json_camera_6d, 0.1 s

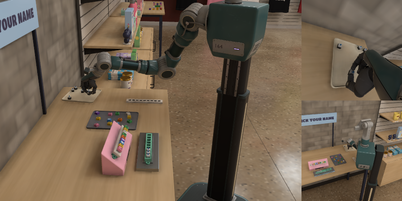R -325 -34 1656, -2 91 41, -82 -25 52, 3, tips 18 33 107, 18 58 108, 7 44 67, -10 40 60, -21 39 55. Base. Camera 678, 2 -91 -41
{"arm": {"position": [-0.325, -0.034, 1.656], "rotation": [-0.578, 0.321, -0.750, -0.816, -0.251, 0.521], "gripper": 0.003, "thumb": [0.018, 0.033, 0.107], "index": [0.018, 0.058, 0.108], "middle": [0.007, 0.044, 0.067], "ring": [-0.010, 0.040, 0.060], "little": [-0.021, 0.039, 0.055]}, "base": [0.000, 0.000, 0.000]}

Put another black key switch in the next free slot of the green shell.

{"arm": {"position": [-0.277, -0.037, 1.640], "rotation": [-0.549, 0.330, -0.768, -0.835, -0.238, 0.495], "gripper": 0.000, "thumb": [0.018, 0.039, 0.103], "index": [0.019, 0.051, 0.104], "middle": [0.007, 0.044, 0.065], "ring": [-0.010, 0.041, 0.058], "little": [-0.020, 0.041, 0.054]}, "base": [0.000, 0.000, 0.000]}
